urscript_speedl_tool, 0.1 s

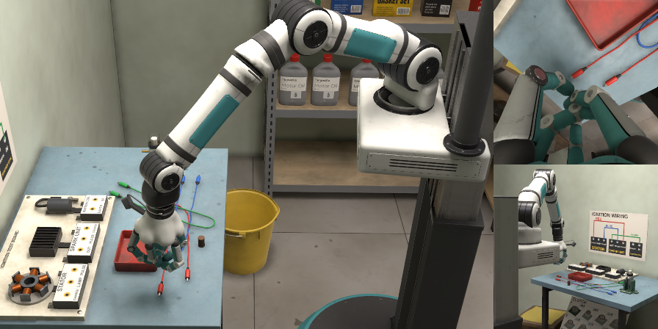R -183 1060 1143, -9 100 0, 100 9 -4, 19, tips 0 -17 133, -12 2 129, 10 14 133, -11 15 133, 21 8 105. Base. Camera 1145, 1 57 82, 100 -1 0

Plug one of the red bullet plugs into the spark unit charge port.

speedl(in_tool([0.005, 0.005, 0.017, 0.00, 0.00, 0.00]), a=5)
rq_move(225)
set_thumb([0.000, 0.000, 0.000])
set_index([-0.005, -0.001, -0.014])
set_middle([0.000, 0.000, 0.000])
set_ring([0.000, 0.000, 0.000])
set_little([0.002, 0.001, -0.014])
set_base([0.000, 0.000, 0.00])
